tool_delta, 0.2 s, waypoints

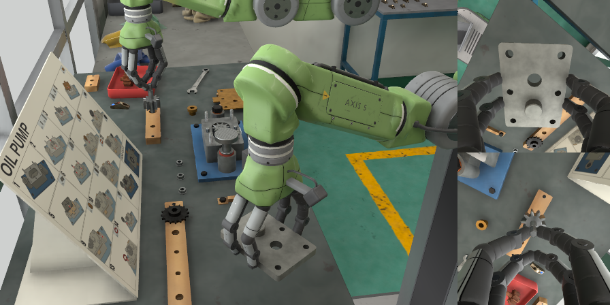R -204 471 1050, -1 100 0, -80 0 -60, 4, tips 18 -10 146, 18 10 146, -18 5 146, -18 -5 146. L 51 498 537, 0 100 0, -74 0 -67, 78, tips 19 47 147, 18 -46 147, -18 -46 147, -18 47 147. Base. Camera 606, -1 54 84, 100 2 0

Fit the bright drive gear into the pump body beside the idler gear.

R528489484501500500496t500517491i500475487m500478487r500522487 L500500499500500500485t500475497i500537492m500542490r500455490 B500500500
